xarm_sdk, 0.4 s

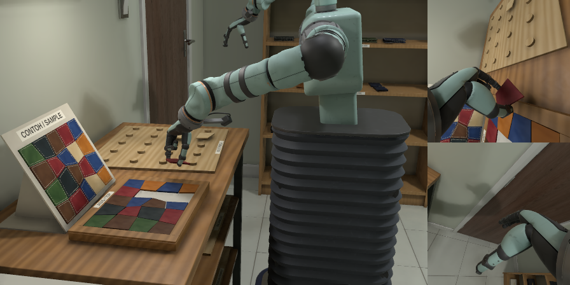R 360 -376 275, 0 0 -100, 91 -42 0, 81, tips 13 -10 103, 18 89 104, 3 90 105. L 401 419 73, 15 20 -97, -76 64 2, 23, tips 13 -15 104, 13 -65 106, 6 -37 55. Base. Camera 88 1537 486, 18 -94 -30, -98 -18 0
right.set_servo_cartesian([360.2, -375.8, 274.7, 179.9, -0.2, 65.1])
right.set_gripper_position(850)
right.move_thumb(12.6, -10.4, 103.3)
right.move_index(17.8, 89.0, 104.3)
right.move_middle(3.4, 89.6, 105.3)
left.set_servo_cartesian([400.8, 418.8, 73.2, 179.0, 14.4, -130.4])
left.set_gripper_position(245)
left.move_thumb(12.6, -14.9, 104.3)
left.move_index(13.0, -64.7, 105.5)
left.move_middle(5.5, -36.8, 55.2)
base.move(0.0, 0.0, 0.0)

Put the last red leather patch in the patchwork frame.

right.set_servo_cartesian([360.3, -375.8, 274.7, 180.0, -0.2, 65.1])
left.set_servo_cartesian([400.6, 514.7, 57.4, 178.7, 14.3, -101.9])
left.set_gripper_position(91)
left.move_thumb(13.6, -21.8, 103.5)
left.move_index(13.6, -57.6, 104.8)
left.move_middle(5.5, -36.7, 55.8)
